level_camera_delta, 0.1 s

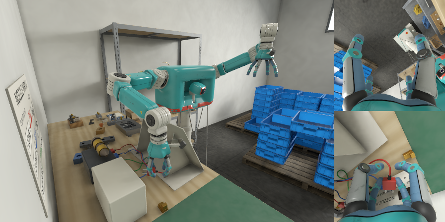R -32 402 512, 0 100 0, -66 0 -75, 39, tips 0 -25 123, 25 0 123, 0 28 124, -28 0 124. L 513 77 888, 0 100 0, -81 0 -59, 126, tips 0 73 123, 73 0 123, 0 -73 123, -73 0 123. Base. Camera 510, 0 30 95, 100 1 0

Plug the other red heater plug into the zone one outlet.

R503515489500468500485t500500500i500500500m500464479r536500479 L500500500
